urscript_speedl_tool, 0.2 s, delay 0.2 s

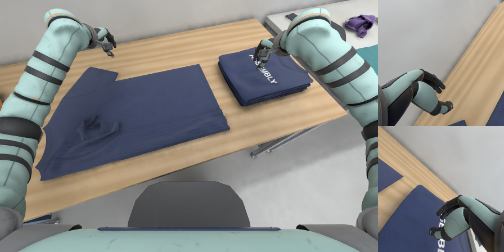R 257 359 443, 0 100 8, -1 -8 100, 29, tips 12 19 104, 18 60 105, 4 60 105. L -305 360 516, -1 97 25, 3 25 -97, 30, tips 13 -18 104, 18 -61 105, 4 -61 105. Base. Head 0 53. Camera 1291, 0 90 44, 100 0 0

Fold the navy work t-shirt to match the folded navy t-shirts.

speedl(in_tool([0.151, 0.074, 0.025, 0.04, 0.01, -0.16]), a=5) # right
rq_move(163) # right
set_thumb([0.000, 0.000, 0.000]) # right
set_index([0.000, 0.000, 0.000]) # right
set_middle([0.000, 0.000, 0.000]) # right
speedl(in_tool([-0.107, -0.017, 0.033, -0.12, -0.04, -0.26]), a=5) # left
rq_move(160) # left
set_thumb([0.000, 0.000, 0.000]) # left
set_index([0.000, 0.000, 0.000]) # left
set_middle([0.000, 0.000, 0.000]) # left
set_base([0.000, 0.000, 0.00])
set_head([0.00, 0.00])
